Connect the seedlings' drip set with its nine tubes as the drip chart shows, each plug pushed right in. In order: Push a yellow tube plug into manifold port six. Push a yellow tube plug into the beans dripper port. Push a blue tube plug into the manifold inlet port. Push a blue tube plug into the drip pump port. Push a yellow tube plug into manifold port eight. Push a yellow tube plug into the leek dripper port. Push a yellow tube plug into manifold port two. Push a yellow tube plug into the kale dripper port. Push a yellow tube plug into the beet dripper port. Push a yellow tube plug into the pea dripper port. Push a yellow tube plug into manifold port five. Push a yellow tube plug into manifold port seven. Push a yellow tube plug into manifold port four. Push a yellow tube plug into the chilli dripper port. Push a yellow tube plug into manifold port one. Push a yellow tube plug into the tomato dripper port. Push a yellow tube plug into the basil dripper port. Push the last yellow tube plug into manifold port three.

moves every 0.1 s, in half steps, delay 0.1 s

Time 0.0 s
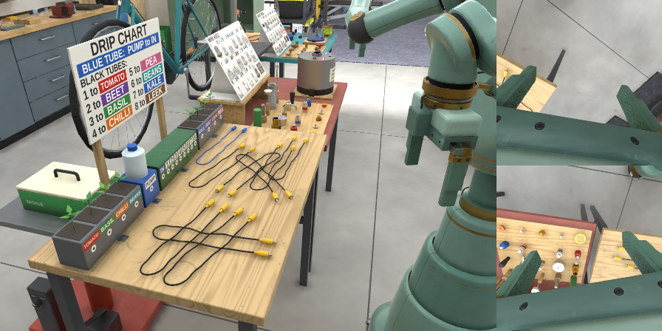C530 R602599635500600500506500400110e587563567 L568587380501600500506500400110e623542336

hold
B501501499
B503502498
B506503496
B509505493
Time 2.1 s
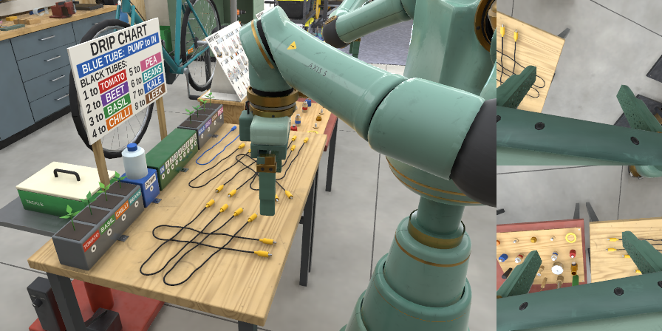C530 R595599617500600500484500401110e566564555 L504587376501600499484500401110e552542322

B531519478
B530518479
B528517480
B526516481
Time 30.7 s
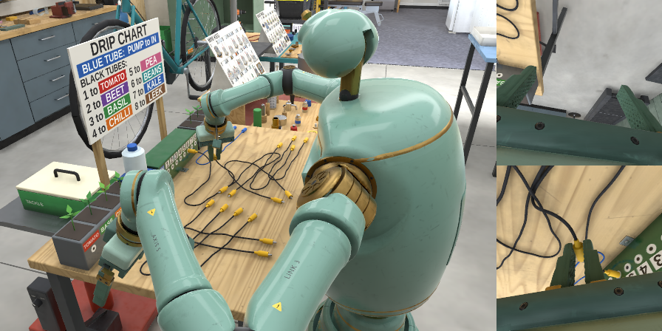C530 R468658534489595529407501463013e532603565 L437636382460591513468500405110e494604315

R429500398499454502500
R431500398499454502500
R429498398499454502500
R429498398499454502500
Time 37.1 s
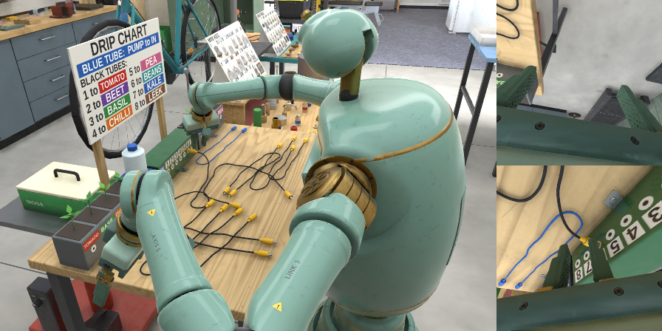C530 R456657562484593532411500455026e534607566 L437636382460591514468500405110e494604314

R544500613504534500500
R544500613504534500500
R544500613504532502500
R546500614504532502500
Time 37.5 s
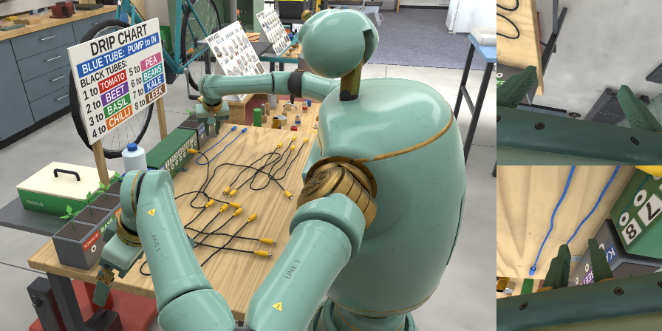C530 R466658587493593537402500479026e543607569 L437636382460591514468500405110e494604314

R546502614503532499500
R544502613503532499500
R542502608504530502500
R540502598504528502500
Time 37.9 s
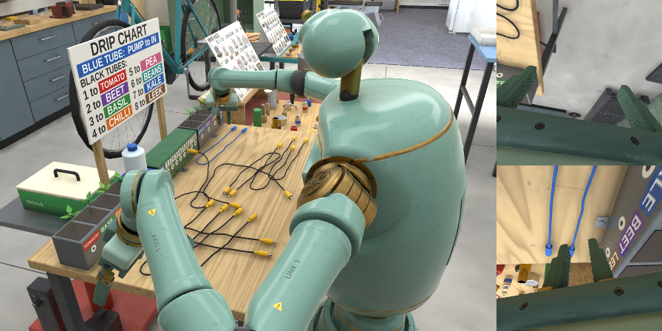C530 R476658612502592539400501504026e544607570 L437636382460591514468500405110e494604314

R531504577504522500500
R517510548504512500500
R506514522502506501500
R500514506
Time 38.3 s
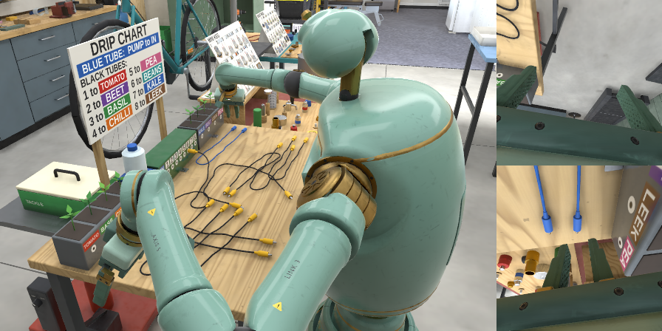C530 R483660629509592539402500520026e539607568 L437636382460591513468500405110e494604314

R500510500
hold
R500502500
R500500500
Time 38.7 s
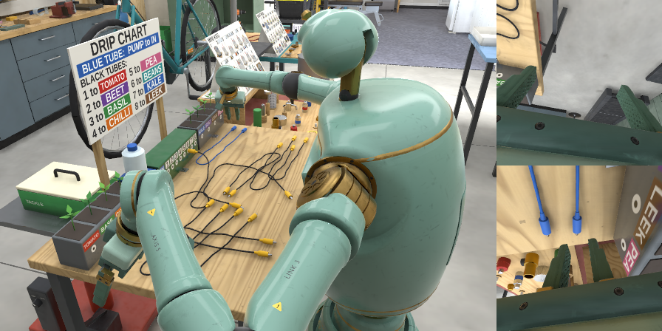C530 R483662630509592539402500521026e538608567 L437636382460591513468500405110e494604314

hold
R501500498
R501504498
R500514500
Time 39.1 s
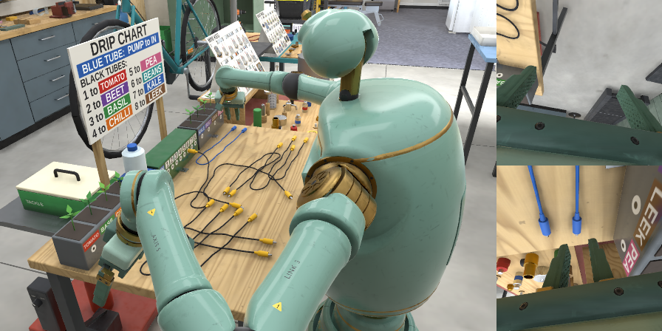C530 R483662630509591540402500521026e538608567 L437636382460591513468500405110e494604314

R498528499
R499538497500498500500
R501542498
R502536501
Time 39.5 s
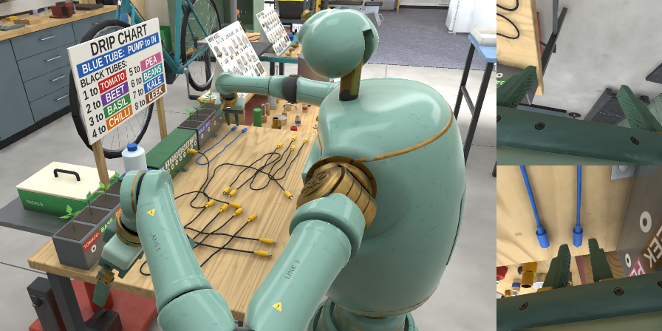C530 R483669630508591539402500520026e537610566 L437636382460591513468500405110e494604314

R500522500
R501510498
hold
R500500500500500500474
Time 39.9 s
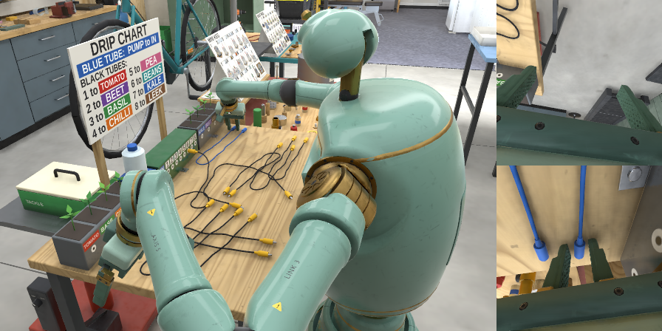C530 R483674630508591540402500520025e536613565 L437636382460591513468500405110e494604314

hold
hold
hold
R502496501
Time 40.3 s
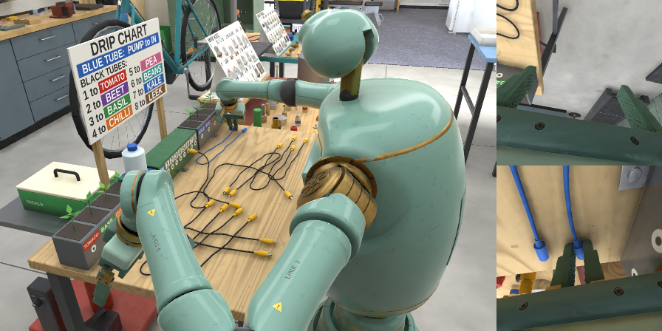C530 R483674630509591540402500520012e535613565 L437636382460591513468500405110e494604314

R502486501
R499464497
R496436490502498501500e522470515
R491428470500490500500e535466521
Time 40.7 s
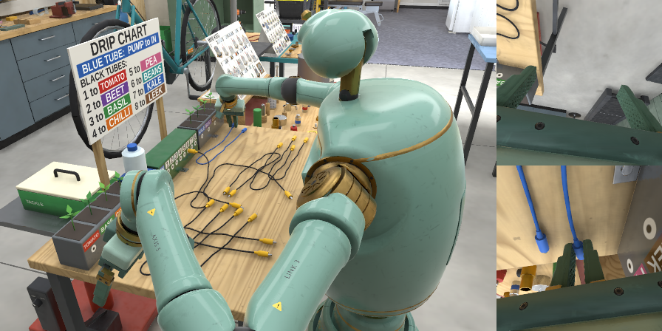C530 R482668629508591540402500520012e537611566 L437636382460591513468500405110e494604314

R483442441498478499500
R472462415498468499500
R463482396500462500500
R458496386500458500500
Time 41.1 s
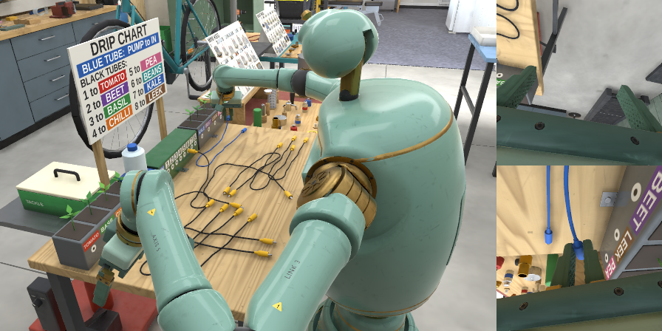C530 R477657615500591541400500501012e546606571 L437636382460591513468500405110e494604314

R458502381499458497500
R458500381499456497500
R458500381498456499500
R458500381498456499500e479498494
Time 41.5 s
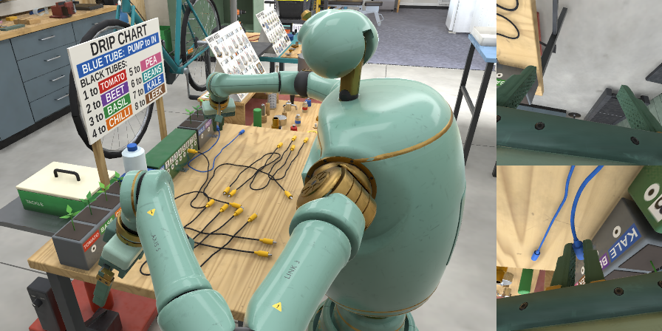C530 R468657590487591540405500469012e548607571 L437636382460591513468500405110e494604315

R458502381498456499500e471500491
R458500381498456499500
R458500381498456499500
R458500381497458501500
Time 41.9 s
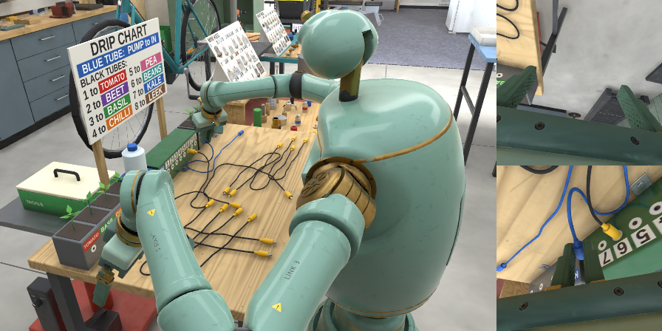C530 R458657564476591533420501440012e542608569 L437636382460591513468500405110e494604315

R459500384499458502500
R459500384500456500500
R459498384500456500500
R459500388500460500500
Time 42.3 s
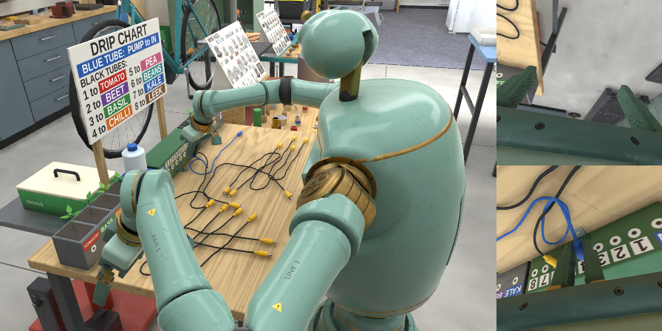C530 R449657538467591523444501417012e531611563 L437636382460591513468500405110e494604315

R462504398497462501500
R468514420497470501500
R476528453499482502500
R482534482499492502500
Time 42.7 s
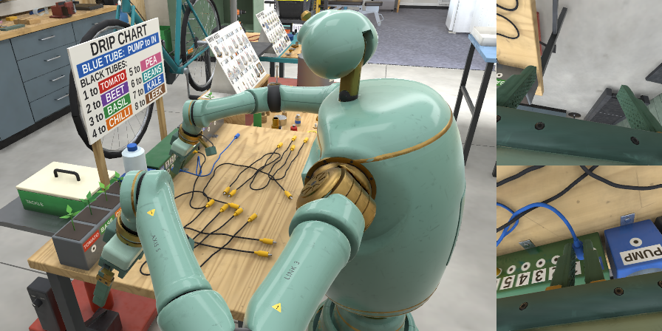C530 R441660518462591514467500406012e520613555 L437636382460591513468500405110e494604315

R490528498
R497516501500500500500
hold
R500500500
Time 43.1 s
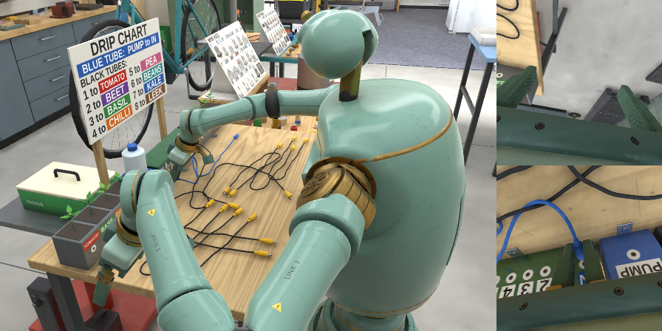C530 R439665517461591513469500405012e519617552 L437636382460591513468500405110e494604315

hold
hold
hold
hold
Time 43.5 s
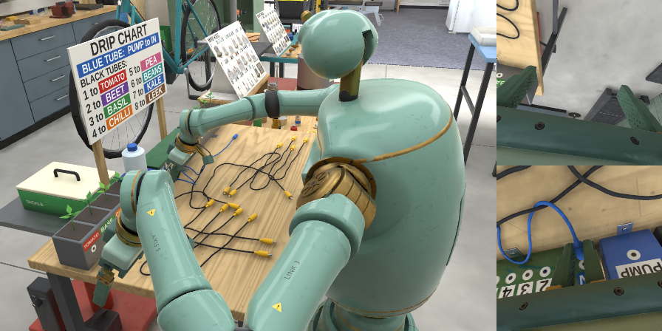C530 R438665517461591513469500405012e519617552 L437636382460591513468500405110e494604314

hold
hold
hold
hold
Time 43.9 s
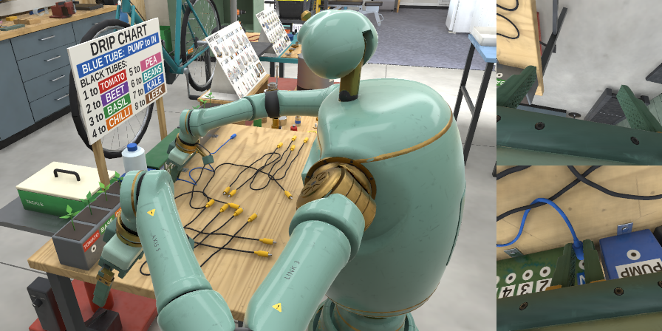C530 R439665517461591513469500405012e519617552 L437636382460591513468500405110e494604314

hold
hold
hold
R500498500
R497498501
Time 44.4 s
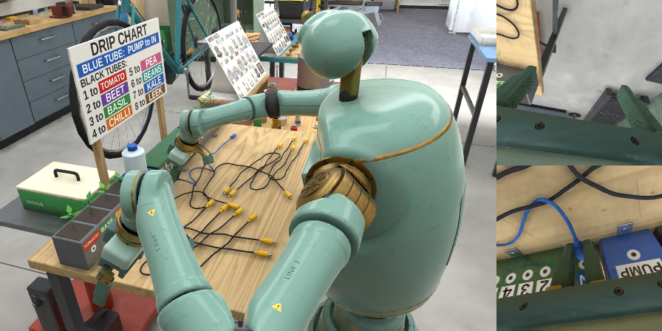C530 R439665517461591513469500405012e519617552 L437636382460591513468500405110e494604314

R493496501499498502500
R490496503
R490498503
R488500504
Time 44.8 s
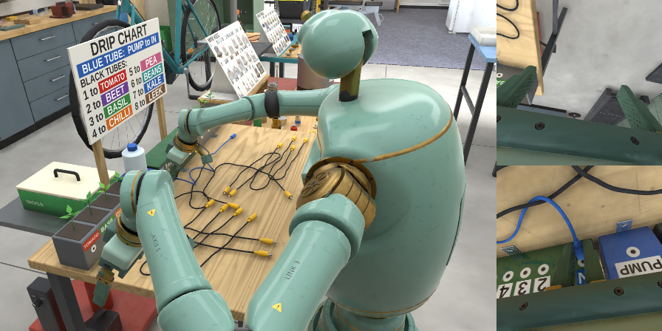C530 R437665517461591512470500405012e518617552 L437636382460591513468500405110e494604314

R484500507
R482498508
R483498506
R484500507
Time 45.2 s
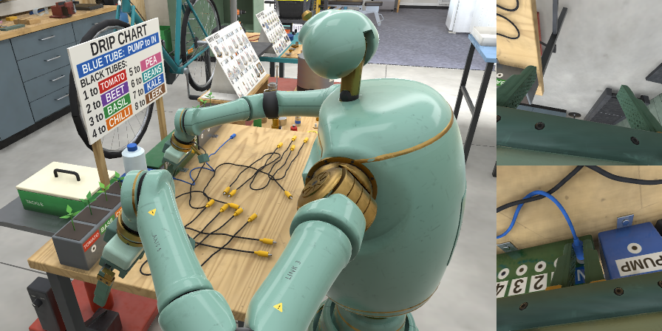C530 R435665518462592512470500405012e517617550 L438636382460591514468500405110e494604315

hold
hold
R495500502
R497500501
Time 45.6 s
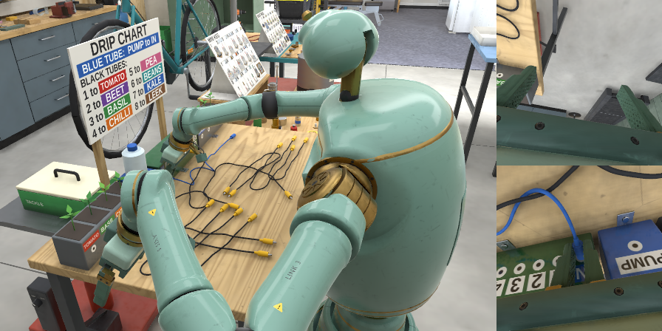C530 R434665518462592512470500405012e516617550 L438636382460591514468500405110e494604315

R500500500
R503500499
hold
hold
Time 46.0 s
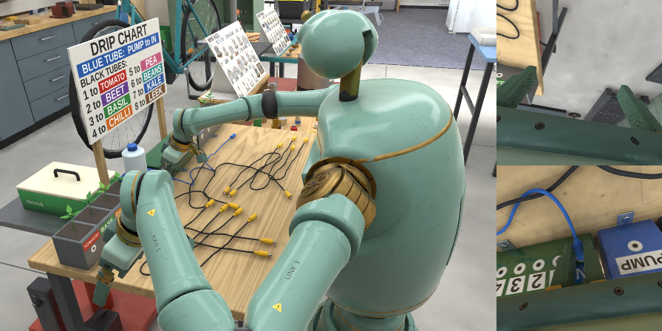C530 R434665518461591512470500405012e517617550 L437636382460591513468500405110e494604314

R503500499500500500510
R503498499500500500509
hold
hold
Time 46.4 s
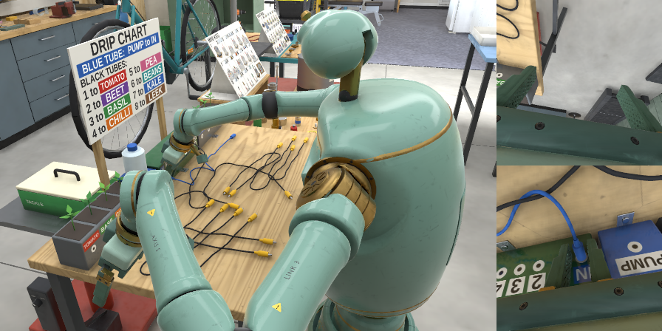C530 R434665518461591512470500405022e517617550 L437636382460591513468500405110e494604314

hold
R503488499
R506476500
R512460503500502500500
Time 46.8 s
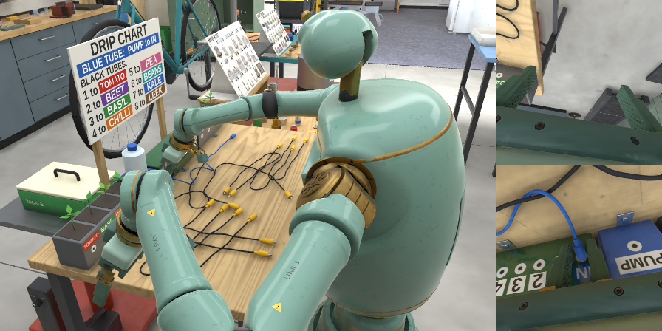C530 R434664518461591512470500405021e517617551 L437636382460591513468500405110e494604314

R517450511501508498500
R527462539501522498500
R537486567499536497500
R545500590497548497500
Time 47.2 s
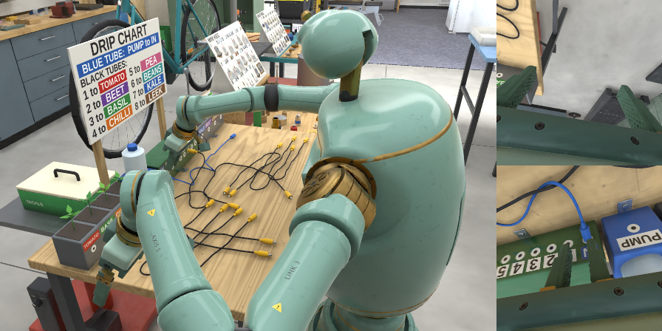C530 R438655522462591516462500407021e519612554 L437636382460591514468500405110e494604314

R551502603498556495500
R555504609500558496500
R555504609499558497500
R554504611497558497500
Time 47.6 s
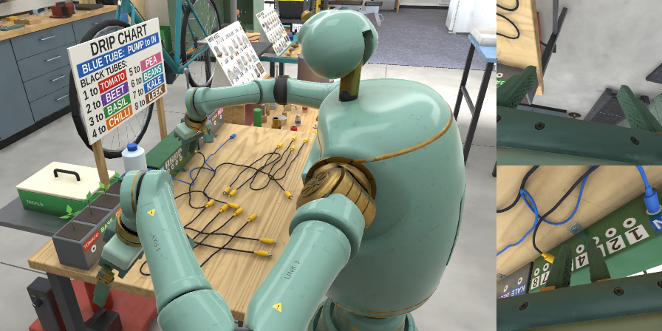C530 R449656544473592528429500430021e528609562 L437636382460591514468500405110e494604314

R554504611497560497500
R555504609496560498500
R556502607496558498500
R556502607496558498500
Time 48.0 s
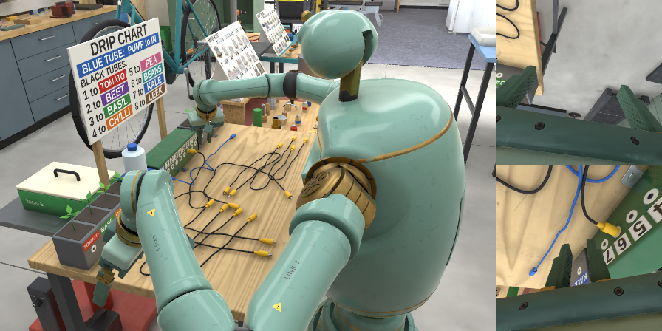C530 R461657568488593534405500469021e538607567 L437636382460591514468500405110e494604314

R553504608498558499500
R553504608498558499500
R554502606497556501500
R549502598497552501500
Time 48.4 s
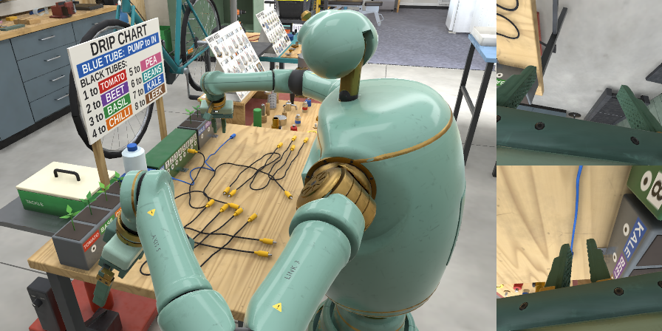C530 R473658592505594533401500513021e543605570 L437636382460591514468500405110e494604314

R542504582497544501500
R526510552500528500500
R513516527502514501500
R503516510
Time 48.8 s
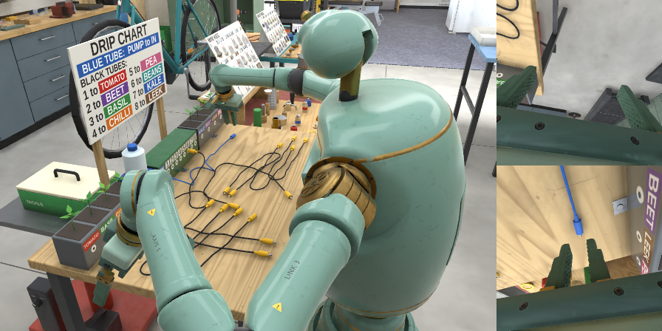C530 R482659610514595527411500545021e543605570 L437636382460591513468500405110e494604314

R501512503
R500506500500500500500
hold
hold
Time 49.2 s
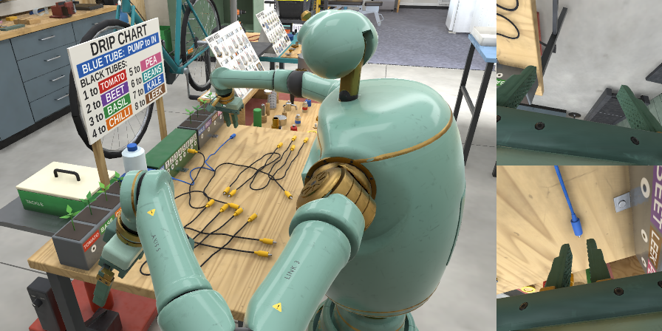C530 R482662611514595527412500547021e542607569 L437636382460591513468500405110e494604314

hold
R501504498
R501510498
R501524498
R501536498
